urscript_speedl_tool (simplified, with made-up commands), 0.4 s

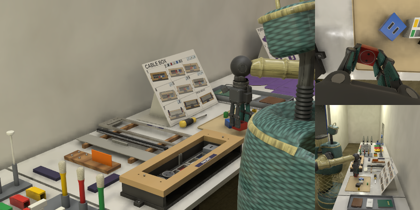R 326 638 1771, 1 100 -1, 79 0 61, 44. Base. Camera 698, -1 30 95, 100 2 0

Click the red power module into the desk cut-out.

speedl(in_tool([-0.048, -0.146, -0.123, 0.01, 0.01, 0.48]), a=5)
rq_move(176)
set_base([0.000, 0.000, 0.000])
